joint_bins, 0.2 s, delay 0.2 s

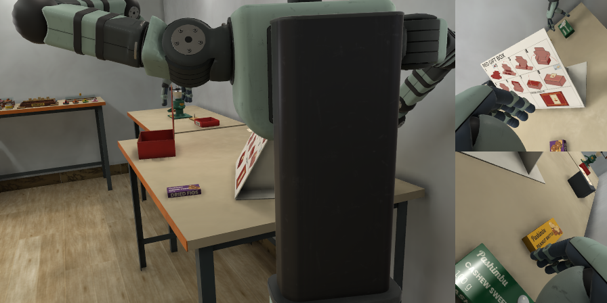R joints 89 52 46 72 10 -6 -79, 569 -359 59, -1 0 -100, 93 36 -1, 81, tips 13 -10 103, 18 89 104, 3 90 105, -11 90 102. L joints 151 74 46 126 56 -19 -82, 409 251 340, 0 1 -100, -64 77 0, 70, tips 13 2 105, 18 -80 106, 4 -80 105, -11 -81 102. Torso joints 812. Base. Camera -708 222 470, 97 -9 -25, -10 -99 -5

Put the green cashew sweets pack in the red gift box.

115 120 129 113 120 126 132 230 128 135 128 128 124 129 128 124 128 128 125 128 128 128 128 128 128 128 128 219 128 128 128 128 128 128 128 128 128 128 128 128 128 128 128 128
